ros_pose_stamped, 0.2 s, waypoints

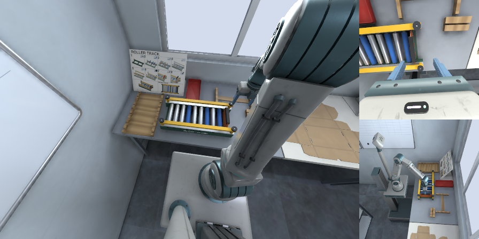R 449 -115 231, 1 0 -100, 1 -100 0, 75. Base. Camera -9 159 732, 52 7 -85, 14 -99 0
pose: {position: {x: 0.4490, y: -0.1146, z: 0.2311}, orientation: {x: -1.000, y: -0.006, z: -0.004, w: 0.001}}
gripper: {position: 0.0752}
base: {forward: 0.0000, left: 0.0000, turn_left: 0.000}

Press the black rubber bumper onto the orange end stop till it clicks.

pose: {position: {x: 0.4492, y: -0.1226, z: 0.2491}, orientation: {x: -1.000, y: -0.004, z: 0.001, w: 0.000}}
gripper: {position: 0.0802}
